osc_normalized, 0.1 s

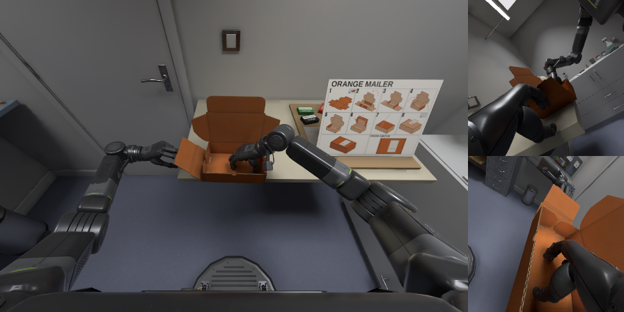R 460 -38 897, 1 1 -100, 30 95 1, 64, tips 15 7 124, 23 86 125, 6 86 125, -10 41 65, -22 39 59. L 475 226 920, 3 -75 -66, -3 66 -75, 36, tips 15 -21 124, 24 -72 125, 6 -72 125, -10 -40 66, -21 -39 60. Base. Camera 71 1 1445, 64 0 -77, 0 -100 0

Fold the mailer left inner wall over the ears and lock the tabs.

[0.000, 0.000, 0.000, 0.000, 0.000, 0.000, -0.30, 0.000, 0.000, 0.000, 0.000, 0.000, 0.000, 0.000, 0.000, 0.000, 0.000, 0.000, 0.000, 0.000, 0.000, 0.000, 0.005, -0.061, 0.057, 0.004, 0.000, -0.020, 0.24, 0.000, 0.000, 0.000, 0.000, 0.000, 0.000, 0.000, 0.000, 0.000, 0.000, 0.000, 0.000, 0.000, 0.000, 0.000, 0.000, 0.000, 0.000]
